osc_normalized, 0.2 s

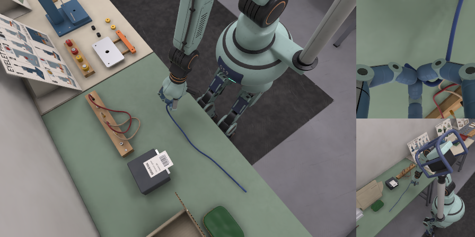R 379 -26 67, 29 -2 -96, 95 -5 29, 2, tips 0 -7 130, 11 4 133, -7 4 132. Base. Camera 602 326 856, -24 -33 -91, -76 65 -4

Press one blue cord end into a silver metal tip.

[0.098, -0.229, 0.016, -0.021, -0.125, -0.047, 0.96, 0.000, 0.000, 0.000, 0.000, 0.000, 0.000, 0.000, 0.000, 0.000, 0.000, 0.000, 0.000]
